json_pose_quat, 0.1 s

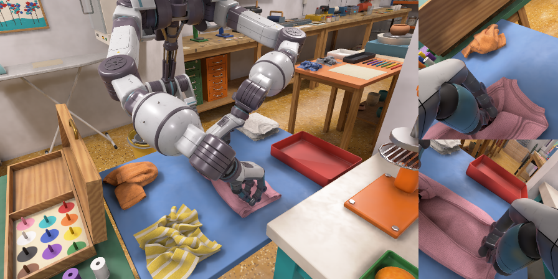R 876 -235 34, 0 5 -100, 1 100 5, 0, tips 19 62 147, 32 61 153, 5 66 154. L 660 -181 46, -1 0 -100, 13 99 0, 0, tips 12 -61 148, 31 -61 153, 6 -72 157. Base. Camera 1302 -621 585, -73 46 -51, 55 83 -5
{"right": {"position": [0.876, -0.235, 0.034], "rotation": [0.001, -0.004, -1.000, -0.023], "gripper": 0.000, "thumb": [0.019, 0.062, 0.147], "index": [0.032, 0.061, 0.153], "middle": [0.005, 0.066, 0.154]}, "left": {"position": [0.660, -0.181, 0.046], "rotation": [0.004, -0.063, -0.998, 0.000], "gripper": 0.000, "thumb": [0.012, -0.061, 0.148], "index": [0.031, -0.061, 0.153], "middle": [0.006, -0.072, 0.157]}, "base": [0.000, 0.000, 0.000]}

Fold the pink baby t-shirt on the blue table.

{"right": {"position": [0.875, -0.236, 0.036], "thumb": [0.018, 0.048, 0.150], "index": [0.034, 0.068, 0.156], "middle": [0.005, 0.068, 0.155]}, "left": {"position": [0.660, -0.181, 0.045], "thumb": [0.025, -0.083, 0.138], "index": [0.029, -0.044, 0.144], "middle": [0.006, -0.055, 0.149]}}
